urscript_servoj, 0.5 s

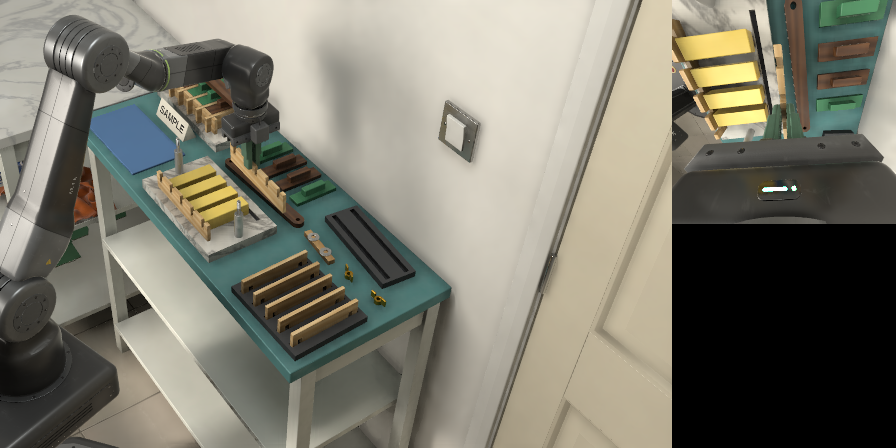R joints -2 39 68 -1 71 -70, 632 -50 114, 2 -2 -100, 95 -31 3, 7. Torso joints 399. Base. Camera -471 -981 1234, 63 40 -66, 59 -80 7
servoj([-0.0322, 0.6893, 1.1862, -0.0171, 1.2415, -1.2208])
rq_move(239)
set_torso([0.399])
set_base([0.000, 0.000, 0.0000])

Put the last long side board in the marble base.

servoj([-0.1301, 0.6654, 1.2311, -0.0026, 1.2439, -1.1443])
rq_move(255)
set_base([0.000, 0.000, -0.0001])
